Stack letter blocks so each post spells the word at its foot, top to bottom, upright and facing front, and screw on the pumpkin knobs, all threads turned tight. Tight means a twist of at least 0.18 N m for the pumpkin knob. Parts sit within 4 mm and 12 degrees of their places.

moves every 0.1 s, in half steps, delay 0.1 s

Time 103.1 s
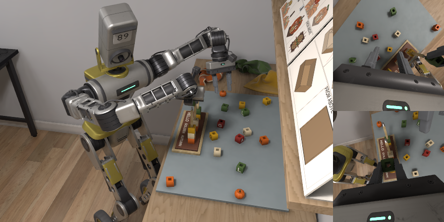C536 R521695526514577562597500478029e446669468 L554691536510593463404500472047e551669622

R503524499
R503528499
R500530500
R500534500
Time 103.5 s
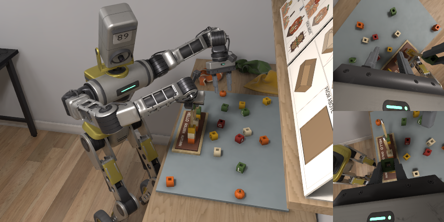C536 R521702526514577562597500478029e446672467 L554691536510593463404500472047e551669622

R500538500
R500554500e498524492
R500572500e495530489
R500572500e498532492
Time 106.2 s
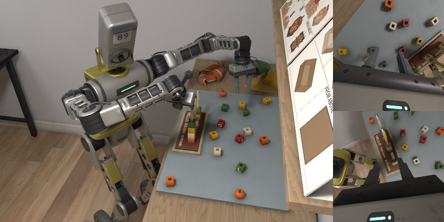C536 R511695515527579554589500454047e430666459 L585711564507598480407499464047e548683634

R453498445495534504500e420478479 L568548567510492502500
R453498445494534505500 L568546564510492502500
R453496445495534504500 L568546564510494502500
R451496444495534504500 L569546562512494504500
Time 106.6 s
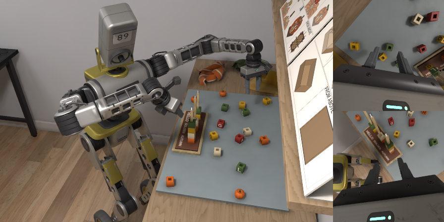C536 R499694501540582540571500430047e413662455 L602723581504599489409499458047e548685635

R453496445495536507500 L569546562512494504500e507490483
R453498445495536507500 L567546561509494504500e512486476
R453498445497534505500 L569546562508494503500
R451498444497534505500e436496504 L565546560510494502500
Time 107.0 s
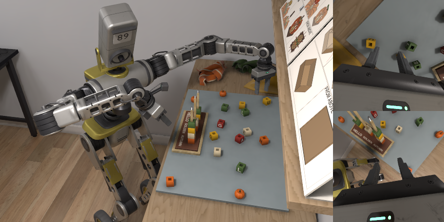C536 R489694489546585526549500413047e397661455 L617733595501600497411499454047e551683629

R451498444497534508500e441494508 L551540545509494501500
R451496444497534508500e445500508 L536532530504496501500
R451496444498534506500e448506508 L519518515
R453498445498534506500e452504510 L508506503
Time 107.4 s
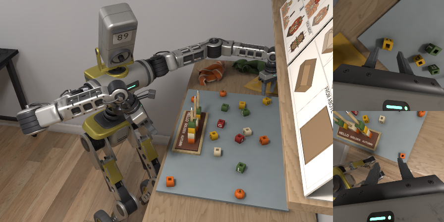C536 R479693478547587514528501404047e384661456 L623739601500600500412500452047e554683622

R451498444498534506500
R451496444498534506500
R451498444500534507500
R452498447500534507500
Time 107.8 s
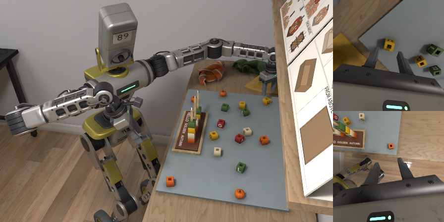C536 R468693465545589501501501400047e375664458 L623739601500600500412500452047e554683622

R453496445500536507500
R451496444500536507500
R450498446500534507500e473506511
R453498448500534507500
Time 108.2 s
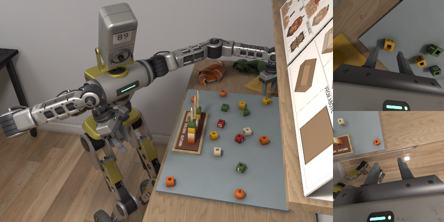C536 R457692453539592490474501403047e368666460 L623739601500600500412500452047e554683622

R462498457501528506500
R473498469501520503500 L500500500
R485498483499510502500
hold
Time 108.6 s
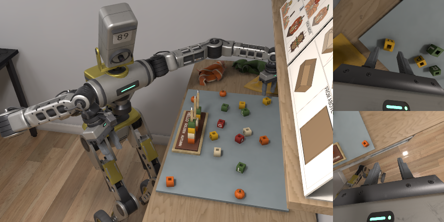C536 R451691446534593485459500409047e365668461 L623739601500600500412500452047e554683622

hold
hold
hold
L498522499
L498542499502498501500
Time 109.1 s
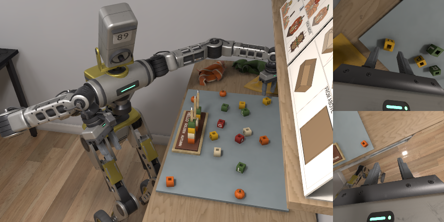C536 R451691446534593485459500409047e365668461 L623743601500600500412500452047e554683622

L500546500
L501538498
L499534497
L500528500
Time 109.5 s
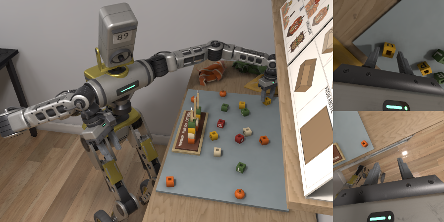C536 R451691446534593485459500409047e365668461 L623751600500600501413500451047e555686621

L500516500
hold
L500500500
L500500500500500500460
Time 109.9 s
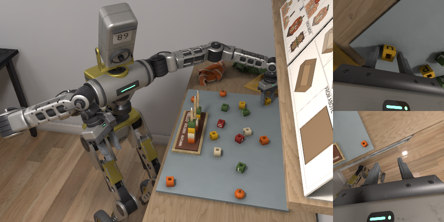C536 R451691446534593485459500409047e365668461 L623752600500600500413500451047e555687621

L500500500500500500460
L500500500500500500464
hold
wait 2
L492474494500498500500
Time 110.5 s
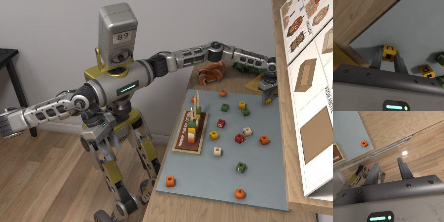C536 R451691446534593485459500409047e365668461 L623752600500600501413500451029e555687621

L479450485500494500500
L455444466500490500500
L434448452500486500500
L424452445500482500500
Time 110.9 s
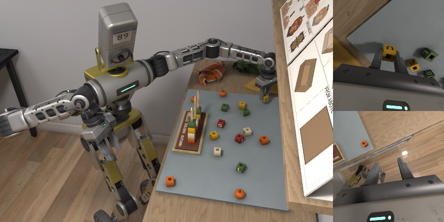C536 R451691446534593485459500409047e365668461 L612740592501600500417501444029e551685629

L422456444499480502500
L422458441501482503500
L422456441501482503500
L422456441499482502500
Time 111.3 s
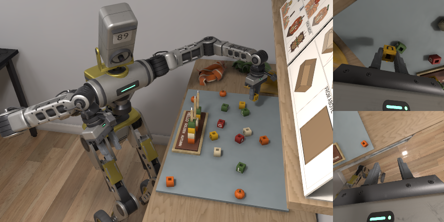C536 R451691446534593485459500409047e365668461 L597731581501600501425501434029e549685634

L419458441499482502500e501488496
L420458440499482502500e504476488
L422456441501482503500e508476481
L422456441501480503500e510474475
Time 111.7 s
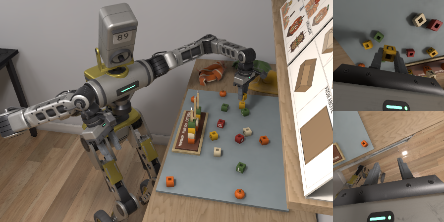C536 R451691446534593485459500409047e365668461 L579721568501600500435501424029e549682632

L421458442501482503500
L422456441499482502500
L422456441499482502500
L422458441499482502500
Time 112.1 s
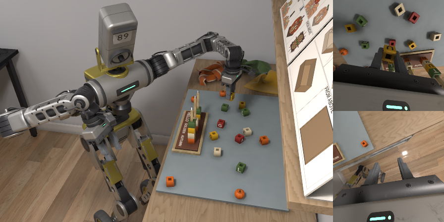C536 R451691446534593485459500409047e365668461 L562712555500600500446500416029e552674624

L422458441500482500500
L423456442500480500500e500446447
L423456442499480502500e496444443
L422456441499482502500e492446438
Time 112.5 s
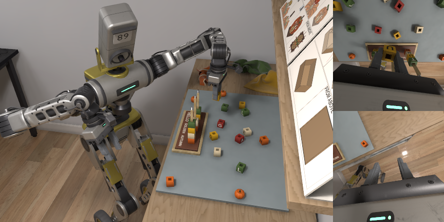C536 R451691446534593484459500409047e365668461 L542701540500600500461500408029e552663612

L422456441499482502500e487446435
L422458441499482502500e481446433
L425462443500482500500
L437474454500484500500
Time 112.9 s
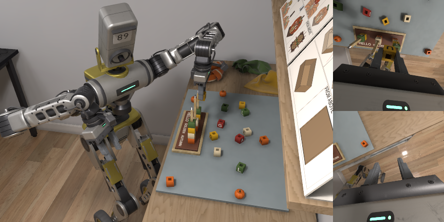C536 R451691446534593485459500409047e365668461 L525692528500600501474501403029e548651596

L454486465499488502500
L477494481
L492498494
hold
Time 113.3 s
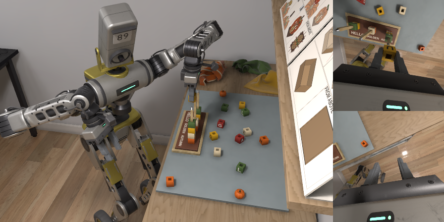C536 R451691446534593485459500409047e365668461 L520690524499600500478500403029e546648591

hold
L502516501
L500532500
L500538500
L500536500
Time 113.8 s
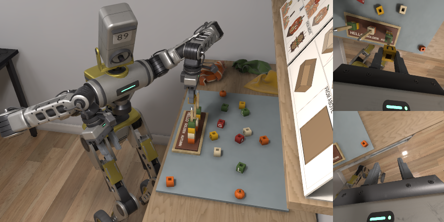C536 R451691446534593485459500409047e365668461 L520696524499600500477500403029e547650591

L500534500
L500534500e502504501
L500538500e503506499
L500542500
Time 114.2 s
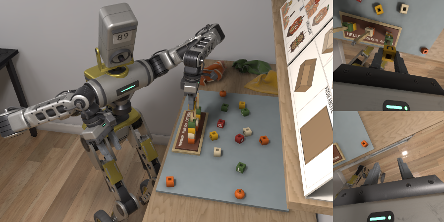C536 R451692446534593485459500409047e365668461 L520703524499600500477500403029e548652591

R500500500 L500550500
L500554500
L500546500
L500532500
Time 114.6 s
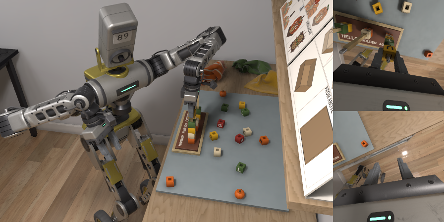C536 R451691446534593485459500409047e365668461 L520715524499600500478500403029e550656590

L500516500
hold
hold
L500498500500500500518
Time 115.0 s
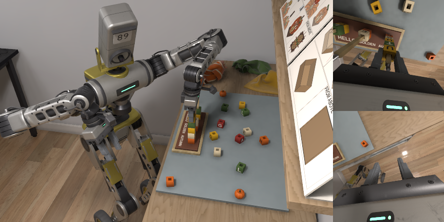C536 R451691446534593485459500409047e365668461 L520717524499600500477500403029e551657589

hold
L500500500
hold
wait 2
L500472500
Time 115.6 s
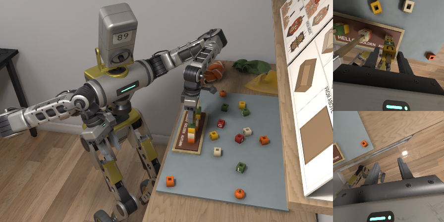C536 R451691446534593485459500409047e365668461 L520717524499600500477500403047e551657589

L500442500
L500418500e483466507
L500408500e478462504
L499420502
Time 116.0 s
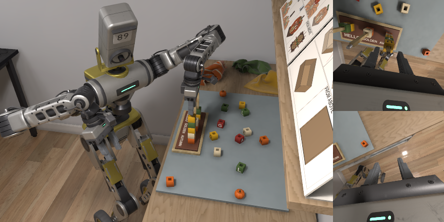C536 R451691446534593485459500409047e365668461 L520700524499600500477500403047e548651591

L499442502
L500468500
hold
hold
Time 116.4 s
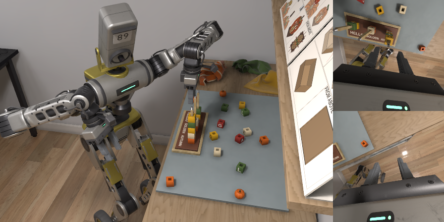C536 R451691446534593485459500409047e365668461 L520692524499600500477500403047e546648591

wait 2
B500500499
B500500490
B500500475
L498500499 B500500458
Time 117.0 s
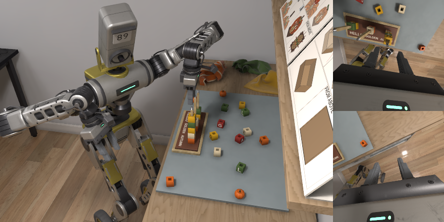C536 R444691445533593483455500411047e362668464 L518692520499600500472500404047e547649587

R496500499 L497500498 B500500445
B500500438
B500500438
B500500444
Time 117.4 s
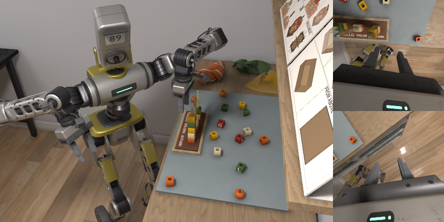C536 R423691445530593478441500420047e344668479 L508692507499600500457500410047e548648566

B500500456
B500500471
R503500499 B500500488
L503500502
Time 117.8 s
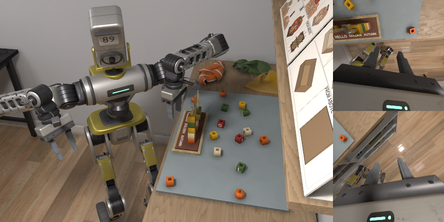C536 R411691447528593475433500426047e335668488 L502692500499600500448500414047e547648555

R503500499
hold
L498500499
hold
hold
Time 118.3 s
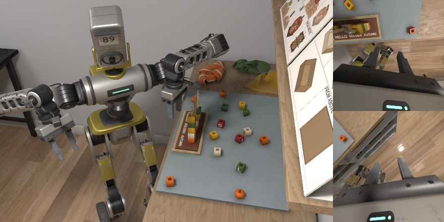C536 R412691447528593475433500425047e336668488 L502692500499600500449500414047e547649556

hold
L506502502498510499500
L513502502498520496500
L519506501495528494500
L520512502493534493500
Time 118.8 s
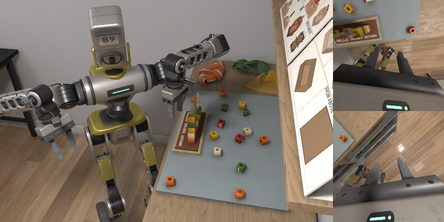C536 R412691447528593475433500425047e336668488 L505693500502600498438500422047e549650557

L520516502495536494500
L522518500495536494500
L523518502492534494500
L522516503492534494500
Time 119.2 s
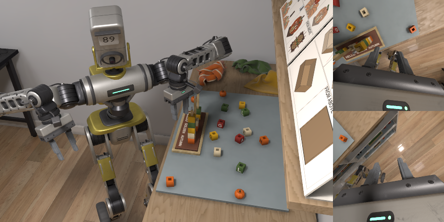C536 R412691447528593475433500425047e336668488 L510697501505600492419499442047e553655560

L522516503493536495500e516518523
L522518500492536497500e516520526
L522518500491536496500
L520518502492536497500
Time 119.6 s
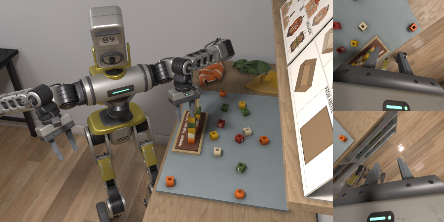C536 R412691447528593475433500425047e336668488 L515701501505599484406499467047e557660565

L520516502491534499500
L522516503491534499500
L520518502491536499500
L520518502491536499500
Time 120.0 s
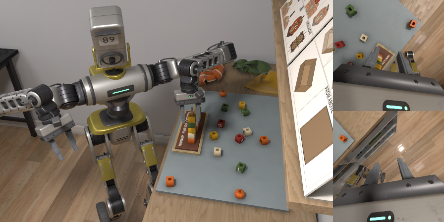C536 R412691447528593475433500425047e336668488 L519705502501597476400499493047e561666571

L520516502491536499500
L520516502490536500500
L520518502492536502500
L520518502492534502500
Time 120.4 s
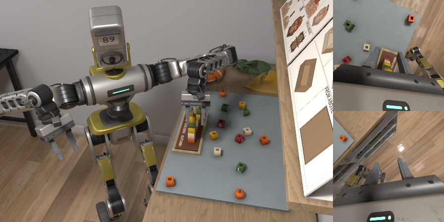C536 R412691447528593475433500425047e336668488 L524709502493595471402499521047e563674579

L520516502491534503500
L520516502491536503500e503522531
L520518502492536504500e501516527
L520518502492536504500
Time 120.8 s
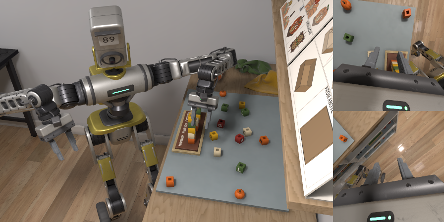C536 R412691447528593475433500425047e336668488 L528712502483593467410499544047e564679586

L520518502492536504500
L521520505492536504500
L519522504494536505500
L519524504494536505500
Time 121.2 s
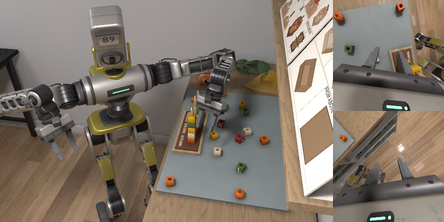C536 R412691447528593475433500425047e336668488 L533717503469590469428499569047e564683589

L520526502494536505500
L519526504495536507500
L519526504494536508500
L519526504494536508500
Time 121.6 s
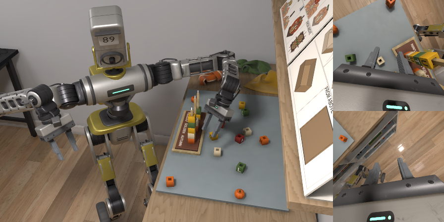C536 R412691447528593475433500425047e336668488 L537722504458587475447499585047e564685589

L521524505495536507500
L521524505497536508500
L521526505497536508500
L519526504497536508500
